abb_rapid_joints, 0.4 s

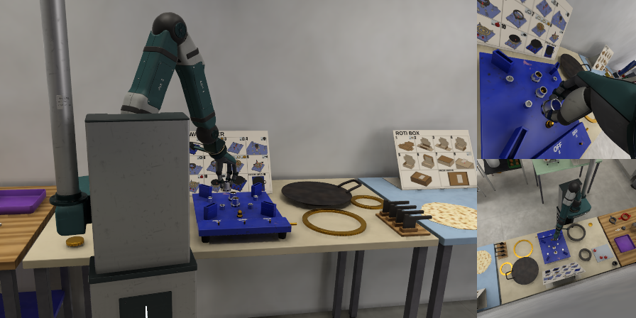R joints 57 16 143 -17 1, 289 -330 978, 0 1 -100, 53 -85 0, 21, tips 15 29 124, 24 64 125, 7 66 125. Torso joints 708. Base. Camera -1115 62 1464, 92 -29 -26, -29 -96 3
MoveAbsJ [57.4,16.4,143.5,-16.7,0.7], vmax, fine, tool0;
g_MoveTo 21.0;
Set_thumb [14.5,28.8,124.5];
Set_index [24.2,63.6,125.0];
Set_middle [6.9,66.1,125.1];
Set_torso [708.1];
Set_base [0.0,0.0,0.0];

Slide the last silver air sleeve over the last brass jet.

MoveAbsJ [65.4,26.1,139.9,-23.0,-0.4], vmax, fine, tool0;
g_MoveTo 5.9;
Set_thumb [15.3,42.1,121.2];
Set_index [22.9,57.1,123.2];
Set_middle [6.7,59.9,123.0];
